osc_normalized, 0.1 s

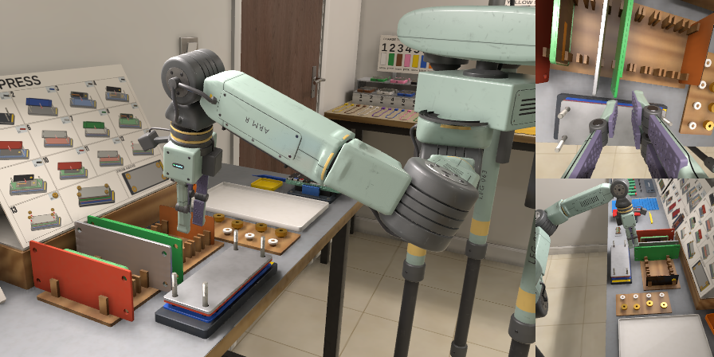R 698 -147 980, -5 -23 -97, -77 -61 19, 18. Base. Camera 1034 572 1306, -54 -78 -31, -83 56 3

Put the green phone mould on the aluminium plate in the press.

[0.054, -0.079, 0.001, 0.097, -0.027, -0.073, 0.70, 0.000, 0.000, 0.000]
